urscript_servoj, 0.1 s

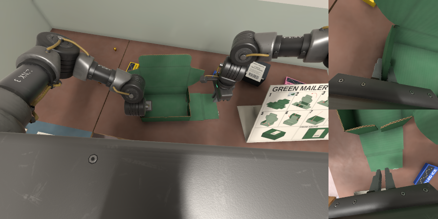R joints 80 29 -110 101 -67 -13 63, 465 -210 103, -1 0 -100, 99 15 -1, 11. L joints 68 14 -120 104 -61 -56 3, 444 134 26, 45 4 -89, 9 -100 0, 9. Torso joints 850. Base. Camera 109 3 742, 41 3 -91, 6 -100 0
servoj([1.3915, 0.4977, -1.9254, 1.7630, -1.1667, -0.2231, 1.0943]) # right
rq_move(229) # right
servoj([1.1789, 0.2493, -2.0971, 1.8071, -1.0654, -0.9739, 0.0606]) # left
rq_move(233) # left
set_torso([0.850])
set_base([0.000, 0.000, 0.0000])

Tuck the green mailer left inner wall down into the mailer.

servoj([1.3472, 0.5071, -1.9469, 1.6323, -1.0986, -0.2226, 0.9345]) # right
rq_move(238) # right
servoj([1.1459, 0.2784, -2.0979, 1.8217, -1.1216, -1.0369, 0.1571]) # left
rq_move(234) # left
set_base([0.000, 0.000, 0.0001])
